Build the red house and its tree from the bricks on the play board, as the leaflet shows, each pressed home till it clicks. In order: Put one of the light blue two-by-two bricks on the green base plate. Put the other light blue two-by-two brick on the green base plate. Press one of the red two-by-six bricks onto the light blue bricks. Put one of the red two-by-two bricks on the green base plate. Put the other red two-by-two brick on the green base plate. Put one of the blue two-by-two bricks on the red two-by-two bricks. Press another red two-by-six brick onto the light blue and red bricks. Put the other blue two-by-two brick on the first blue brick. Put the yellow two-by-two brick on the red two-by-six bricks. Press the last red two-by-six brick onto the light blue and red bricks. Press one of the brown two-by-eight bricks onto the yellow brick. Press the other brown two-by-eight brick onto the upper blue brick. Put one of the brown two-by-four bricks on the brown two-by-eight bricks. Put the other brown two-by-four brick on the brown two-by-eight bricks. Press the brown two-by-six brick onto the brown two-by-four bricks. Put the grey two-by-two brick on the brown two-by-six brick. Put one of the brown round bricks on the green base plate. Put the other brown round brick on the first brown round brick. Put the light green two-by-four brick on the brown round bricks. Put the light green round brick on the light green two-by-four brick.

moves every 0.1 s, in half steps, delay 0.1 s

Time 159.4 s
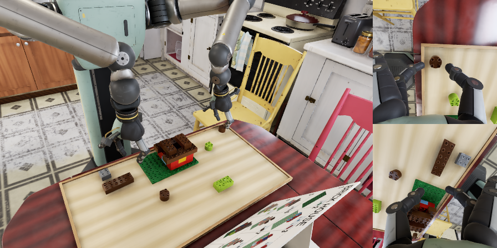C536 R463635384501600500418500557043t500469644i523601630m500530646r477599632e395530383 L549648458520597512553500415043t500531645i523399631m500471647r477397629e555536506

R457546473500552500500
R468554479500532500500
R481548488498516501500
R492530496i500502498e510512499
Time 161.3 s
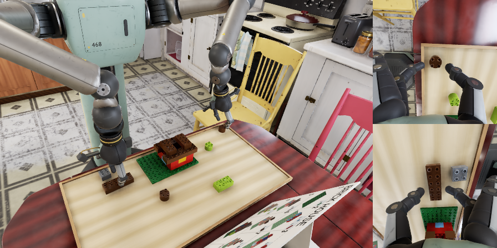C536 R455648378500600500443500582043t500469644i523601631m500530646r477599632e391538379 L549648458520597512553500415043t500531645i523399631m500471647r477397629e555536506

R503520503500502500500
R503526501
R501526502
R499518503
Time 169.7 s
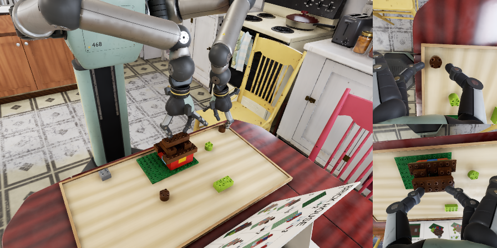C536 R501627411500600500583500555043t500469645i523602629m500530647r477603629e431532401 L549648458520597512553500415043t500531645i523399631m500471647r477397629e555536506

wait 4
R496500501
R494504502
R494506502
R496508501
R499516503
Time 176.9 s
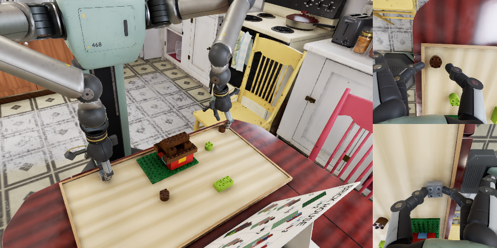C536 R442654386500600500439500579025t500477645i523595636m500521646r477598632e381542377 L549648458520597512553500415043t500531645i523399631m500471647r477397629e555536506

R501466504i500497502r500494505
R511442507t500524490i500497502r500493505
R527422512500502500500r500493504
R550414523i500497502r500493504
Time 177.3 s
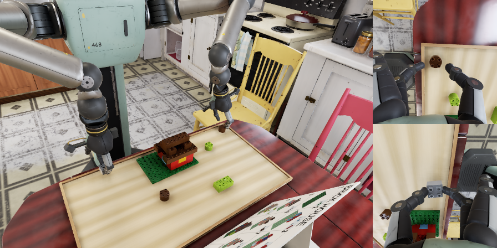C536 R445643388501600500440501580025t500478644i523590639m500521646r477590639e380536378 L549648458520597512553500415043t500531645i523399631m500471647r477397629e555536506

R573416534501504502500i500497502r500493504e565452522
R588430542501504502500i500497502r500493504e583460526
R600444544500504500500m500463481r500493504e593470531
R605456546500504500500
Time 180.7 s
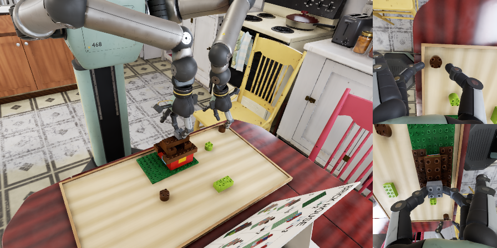C536 R503629413500600500445500583025t500478644i523587641m500521646r477579645e433532403 L549648459520597512553500415043t500531645i523399631m500471647r477397629e555536506

R496516501
hold
R496510501
R496504501
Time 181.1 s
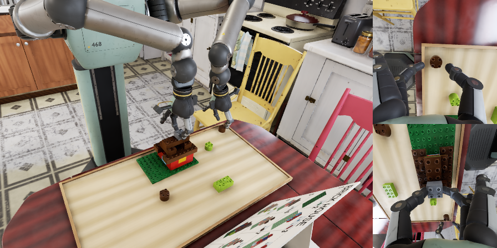C536 R503629413501600500445501583025t500478644i523587641m500520645r477579645e434532403 L549648459520597512553500415043t500531645i523399631m500471647r477397629e555536506

hold
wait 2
R496502501t500513496m500480493
R496500501t500501500m500499500
Rt500499500m500501500
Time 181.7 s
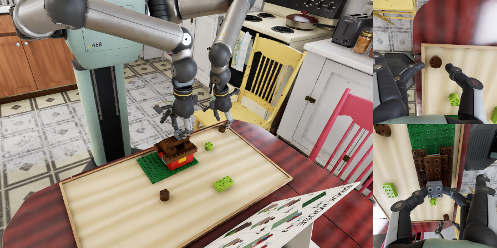C536 R503629413500600500445500583028t500476645i523587641m500522646r477579645e433532403 L549648458519597512553500415043t500531645i523399631m500471647r477397629e555536506

R496500501
Rt500499500
Rm500500499
R498496501t500496500i500501499m500504500r500502499
R498492501t500493500i500508494m500507501r500512493
R497480497t500493500i500509494m500507501r500517490
R494468489t500496500i500511492m500504501r500517489
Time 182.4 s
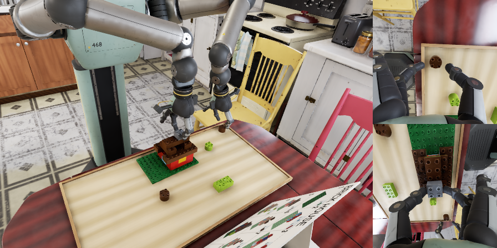C536 R503628413500600500445500583038t500471645i523590639m500527646r477585642e433531403 L549648458520597512553500415043t500531645i523399631m500471647r477397629e555536506

R490462465500502500500i500509493r500511492
R482462436i500506494r500506495
R476476405500504500500i500504496r500505496
R471494385500504500500
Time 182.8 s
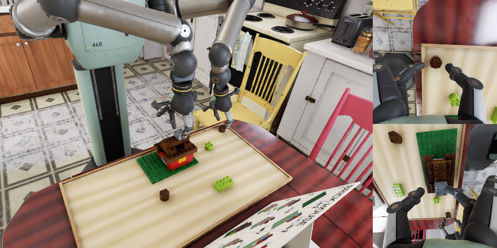C536 R501620403500600500445500584043t500469645i523600632m500530647r477599632e428527401 L549648459520597512553500415043t500531645i523399631m500471647r477397629e555536506

R469520379500506500500i500504496
R471542385500506500500i500504496
R474568401498504501500
R479586421498504501500
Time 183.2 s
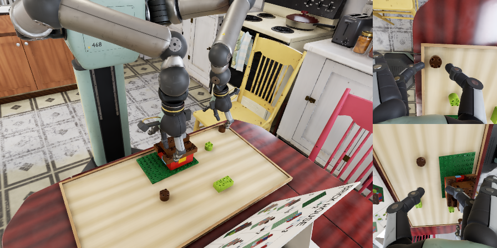C536 R495627377500600501449499586043t500469645i523598633m500530647r477602630e426535396 L549648458520597512553500415043t500531645i523399631m500471647r477397629e555536506

R488588451
R493578479499502498500i500504496
R496556493
R496530499
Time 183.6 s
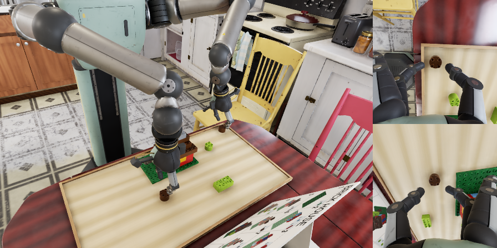C536 R493645368500600501451499587043t500469645i523598633m500530647r477602629e428546394 L549648458519597512553500415043t500531645i523399631m500471647r477397629e555536506

R497512503
Ri500504496
hold
hold
hold
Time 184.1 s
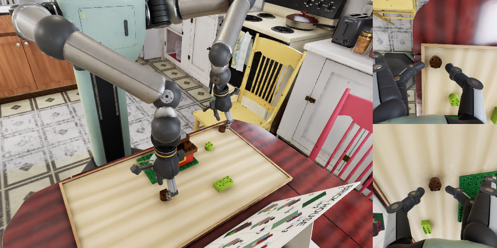C536 R493648368500600500451500587043t500469645i523597634m500530647r477602629e428547394 L549648458520597512553500415043t500531645i523399631m500471647r477397629e555536506

Ri500504496
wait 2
R498506501
R498516501i500504496
R496524501
R496526501
R496518501
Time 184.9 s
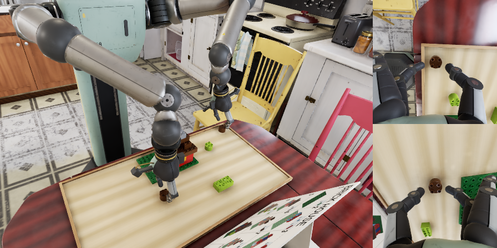C536 R493652368500600500451500587043t500469645i523597634m500530647r477602629e429551394 L549648458520597512553500415043t500531645i523399631m500471647r477397629e555536506

Ri500504497
hold
hold
Rt500503500i500504496m500496500
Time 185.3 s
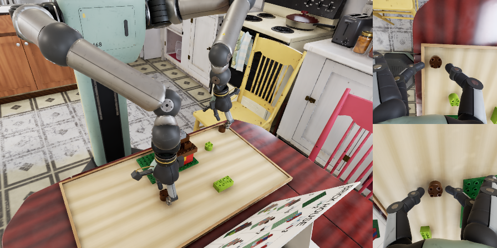C536 R493654368500600500451500587043t500469645i523598633m500530647r477602629e429551394 L549648458520597512553500415043t500531645i523399631m500471647r477397629e555536506

Rt500507500m500492500
Rt500510500m500489500
Rt500505500m500494500
Rt500505500m500495500
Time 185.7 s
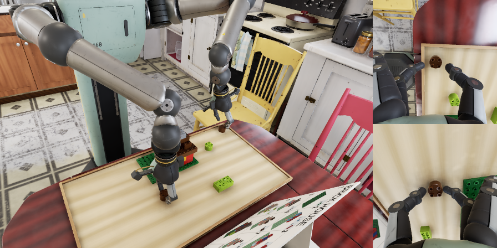C536 R493654368500600500451500587029t500475645i523599633m500522647r477602629e429551394 L549648458520597512553500415043t500531645i523399631m500471647r477397629e555536506

Rt500505499m500491497r500499500
Rt500514495i500501499m500477490r500497503
Rt500523490i500498502m500465482r500494505
R496490501i500495504r500494505
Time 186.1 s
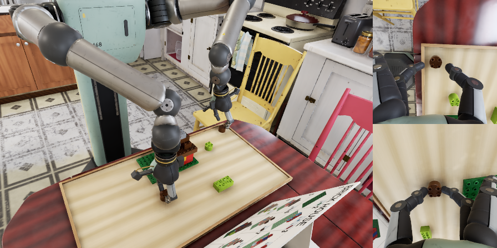C536 R493654368500600500451500587026t500476645i523597634m500520646r477601631e429551394 L549648458520597512553500415043t500531645i523399631m500471647r477397629e555536506

R497474503t500524490i500495504m500465482r500492506
R492456513500498500500t500524490i500495504m500464481r500494504
R484438529500496500500i500496503m500463481r500497502
R477434544500496500500i500497502
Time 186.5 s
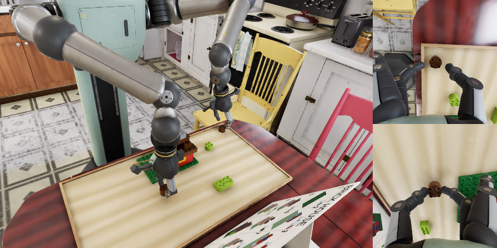C536 R492645370500600500450500586025t500477644i523591638m500520646r477587641e425544393 L549648458519597512553500415043t500531645i523399631m500471647r477397629e555536506

R470448559500496500500
R465468571500496500500
R465482578500496500500i500498501r500502498
R463500578502496499500
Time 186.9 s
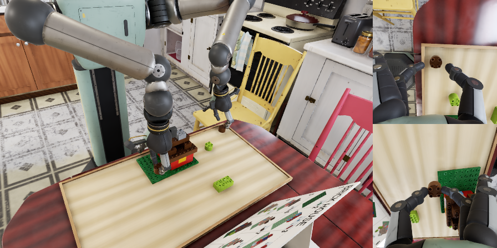C536 R487637383500600499447501585025t500477644i523589640m500520646r477586642e418538390 L549648459520597512553500415043t500531645i523399631m500471647r477397629e555536506

R465520576502496499500i500497502
R472536560501496502500i500497502m500464481
R483542537
R491538518i500499500
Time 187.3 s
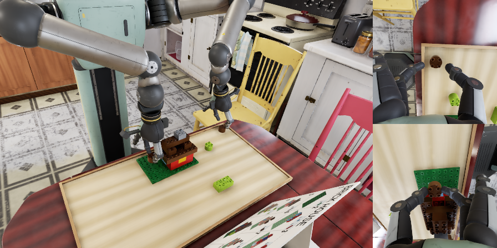C536 R480644398500600499445500583025t500477644i523586642m500520646r477584643e415540387 L549648459520597512553500415043t500531645i523399631m500471647r477397629e555536506

R494530506
R496520501i500499500
R497510499i500497502
R498504501i500496502
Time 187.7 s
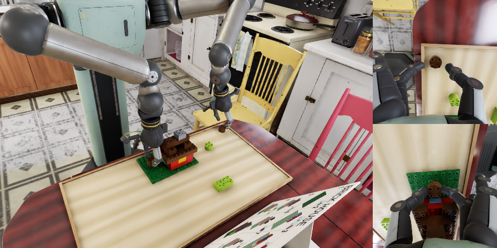C536 R480649398500600500445500583025t500477644i523584642m500520646r477584643e415543387 L549648458520597512553500415043t500531645i523399631m500471647r477397629e555536506

hold
R496500501
Ri500498501
hold
R498498501
hold
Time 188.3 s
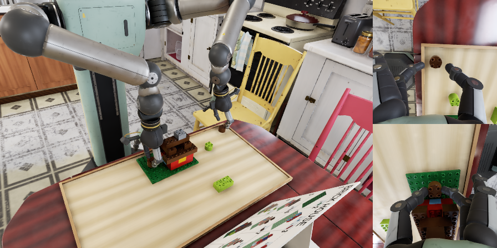C536 R480649398500600500445500583025t500477644i523579645m500520646r477584643e415544387 L549648458520597512553500415043t500531645i523399631m500471647r477397629e555536506

hold
R497502499
R499506496
R499508496499502498500
R497506499
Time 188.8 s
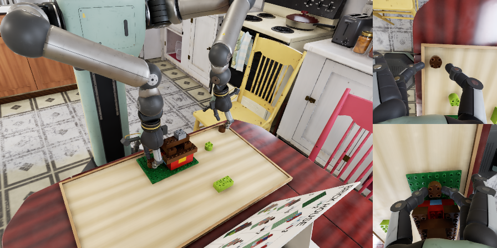C536 R480650398500600500445500583025t500477644i523579645m500520646r477584643e416544387 L549648458520597512553500415043t500531645i523399631m500471647r477397629e555536506

R498506501
R498506501
R498508501
R498510501
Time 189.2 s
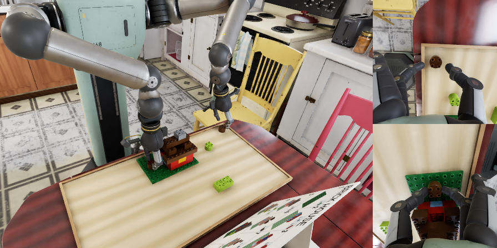C536 R480652398500600499446501584025t500478644i523579645m500520646r477584643e416545386 L549648459520597512553500415043t500531645i523399631m500471647r477397629e555536506

R496516501
R496520501
hold
hold
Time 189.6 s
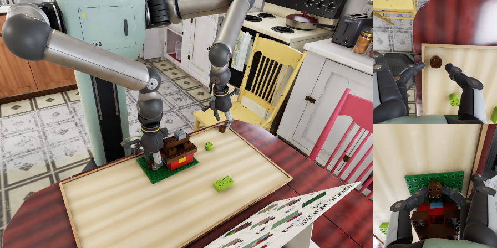C536 R480653398501600499446501584025t500478644i523579645m500520646r477584643e416546386 L549648459520597512553500415043t500531645i523399631m500471647r477397629e555536506

R496508501
R496504501
R496504501
hold
hold
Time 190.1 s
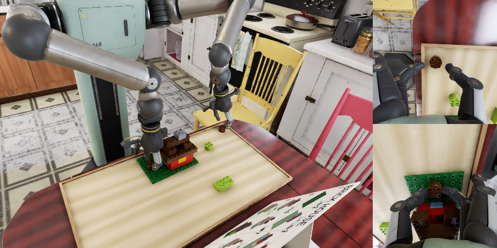C536 R480653398500600499446501584025t500478644i523579645m500520646r477584643e416546386 L549648458520597512553500415043t500531645i523399631m500471647r477397629e555536506

L502504499
R498504501 L506512498
L504518499
L499522498e504524492
L497522499e508534497
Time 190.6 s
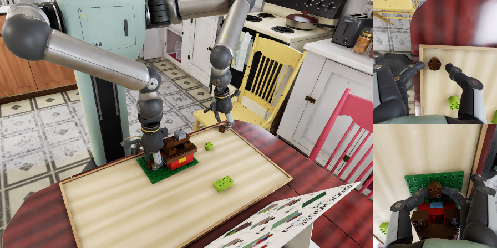C536 R480653398500600499446501584025t500478644i523579645m500520646r477584643e416546386 L550651458520597512553500415043t500531645i523399631m500471647r477397629e556539505

L498518501e506528498
L498510501
L498502501
hold
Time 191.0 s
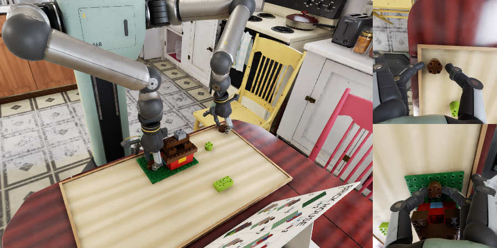C536 R480653398500600499446501584025t500478644i523579645m500520646r477584643e416546386 L550654458519597512553500415043t500531645i523399631m500471647r477397629e556543505

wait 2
R496502501t500512496m500480493r500503498 Lt500497500i500498498m500503500
R496500501t500499500m500499500r500501500 Lt500493500m500507500
R498500501m500501500 Lt500490500m500510500
R498500501 Lt500497499i500498498m500504499
Rt500500499 Lt500489497i500501500m500516495r500504503
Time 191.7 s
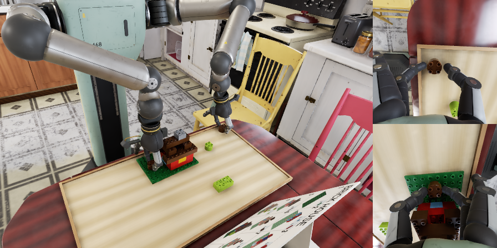C536 R480653398500600499446501584029t500476644i523579645m500522646r477584643e416546386 L550654458520597512553500415030t500525645i523399631m500478647r477397629e556542505

R496498501t500499500i500502499m500501500 Lt500481493i500503502m500529488r500506505
R496496501t500495500i500505497m500505500r500504497 Lt500475490i500505504m500535483r500506505
R498492501t500490501i500513492m500510500r500511493 Li500505504r500506505
R498480501t500487500i500514492m500510500 Lt500475490i500504503m500534483r500506505
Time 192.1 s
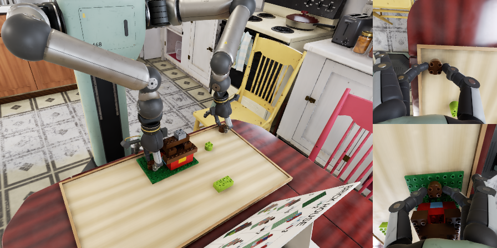C536 R480652398500600499446501584034t500473644i523582643m500525646r477586642e416546386 L550654458520597512553500415025t500523644i523407637m500480645r477403634e556542505

R496464499t500492500i500515490r500511492 L498496501r500507505
R487444494i500511492r500508493 L498482501i500502501r500507504
R478424486i500505495r500507494 L496464499i500502501r500507504
R461416478i500504496r500505495 L490438495r500507504
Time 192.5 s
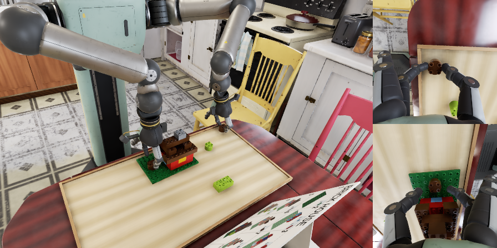C536 R479643397500600499446501584052t500464644i523598633m500533646r477598633e411539385 L550652458520597512553500415025t500522644i523411640m500480646r477411639e556541506

R447418468i500503497 L483418489i500504502r500507504
R433428458i500503497r500502498e429454491 L471404476500498500500i500505503r500507504e478442486
R424440452e423460493 L456400464i500505503r500506503e464422468
R418452446 L443404452e449412450
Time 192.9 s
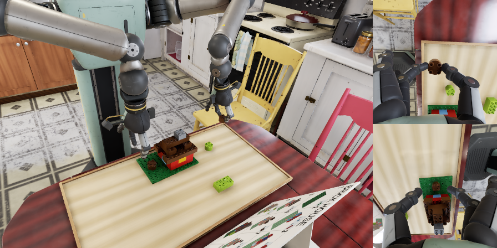C536 R469628390501600499446501584052t500464644i523601630m500534646r477602629e399531383 L547637455519597512554499416025t500522644i523414641m500480646r477418643e554533507

R413462445 L432418443e443426439
R411468444501500502500 L423432436e434434430
R410476442e424476507 L417446431500498500500e427446424
R413484443e429478510 L414462428e433468422
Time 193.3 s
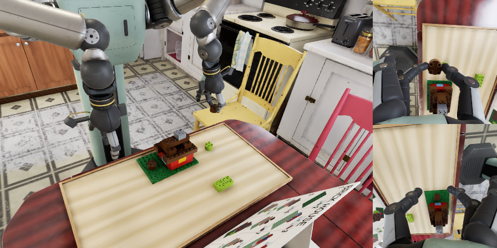C536 R450619378501600500446500584052t500464644i523602629m500534646r477602629e380525382 L532619443519597512554500416025t500522644i523417643m500480646r477422645e542515495

R413488445e429492508 L409472426e430482418
R419496450 L406486424e417482419
R433504458 L408498424e416494421
R460510476 L411508425e422514421
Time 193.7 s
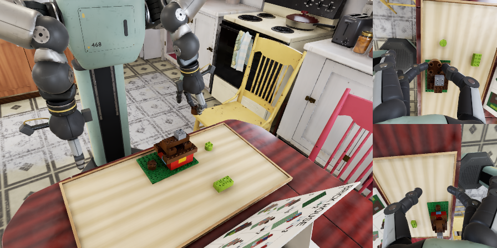C536 R430617365501600500445500584052t500464644i523602629m500534646r477602629e361524384 L510612424520597513554500416025t500522644i523417643m500480646r477422645e521509474

R485514493 L414522428e426530422
R498510501 L416538429498498501500e425542422
L420552434
L429568442
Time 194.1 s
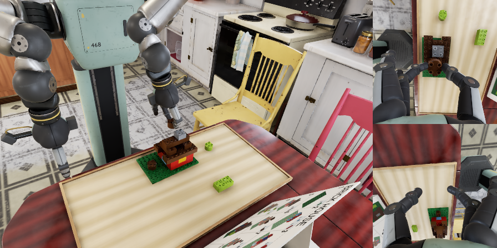C536 R426620362500600500445500584052t500464644i523602629m500534646r477602629e359525384 L491618408519597513555500417025t500522644i523417643m500480646r477422645e504517457

R501498504 L439582451
L460586469
L480578486
L494558496
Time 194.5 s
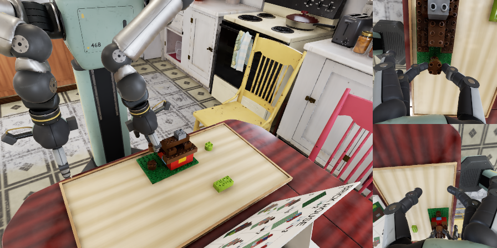C536 R426620362500600500446500584052t500464644i523602629m500534646r477602629e359525384 L480636398519597513555500417025t500522644i523417643m500480646r477422645e495531447

L499540503
L499522504
L501510502
hold
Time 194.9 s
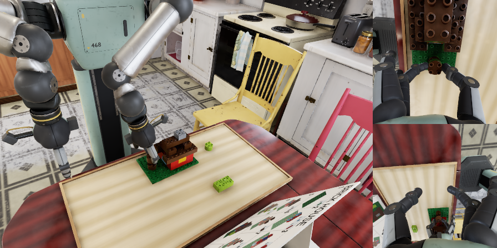C536 R426620362500600500445500584052t500464644i523602629m500534646r477602629e359525384 L480644397519597513555500417025t500522644i523417643m500480646r477422645e495535446

hold
hold
hold
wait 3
R504498505 L502498506
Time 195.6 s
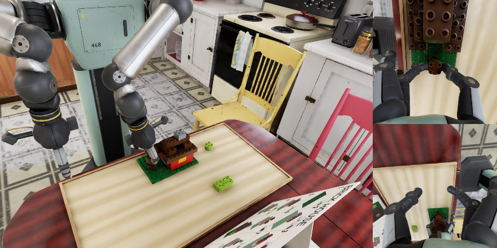C536 R426620362500600500446500584052t500464644i523602629m500534646r477602629e359525384 L480644397519597513555500417025t500522644i523417643m500480646r477422645e495536446

L504500505
hold
L501498504
hold
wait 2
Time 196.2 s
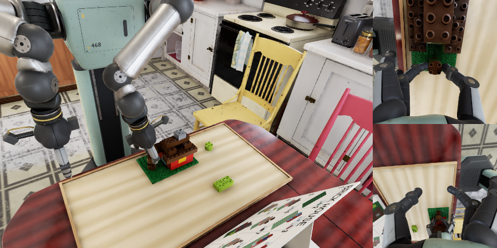C536 R427620362500600500446500584052t500464644i523602629m500534646r477602629e360525384 L480645398519597513555500417025t500522644i523417643m500480646r477422645e495535446

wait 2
L499502504500498500500
L499506504
L499508504
L501508504
L501508504
